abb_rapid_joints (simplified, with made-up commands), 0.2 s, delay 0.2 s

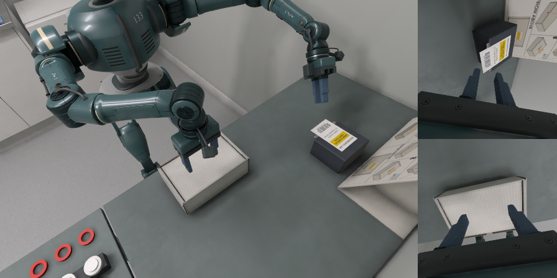R joints 92 6 -84 53 -92 97 46, 579 -42 166, -1 0 -100, 0 -100 0, 75. L joints 97 62 -107 72 -58 42 59, 628 394 142, 59 -38 -72, 66 -29 69, 28. Torso joints 330. Base. Camera 930 -199 701, -56 30 -77, 59 80 -11
T_ROB_R: MoveAbsJ [92.4,6.4,-83.7,52.6,-91.9,96.9,46.0], v10, fine, tool0;
T_ROB_R: g_MoveTo 75.4;
T_ROB_L: MoveAbsJ [96.9,62.4,-107.2,71.6,-57.8,42.1,59.0], v10, fine, tool0;
T_ROB_L: g_MoveTo 28.0;
Set_torso [329.5];
Set_base [0.0,0.0,0.0];

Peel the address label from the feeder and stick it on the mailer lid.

T_ROB_R: MoveAbsJ [92.4,6.3,-83.7,52.5,-91.9,96.9,46.0], v10, fine, tool0;
T_ROB_L: MoveAbsJ [93.9,63.3,-104.9,71.8,-54.6,39.5,55.0], v60, fine, tool0;
T_ROB_L: g_MoveTo 31.0;
Set_base [0.2,0.1,0.0];
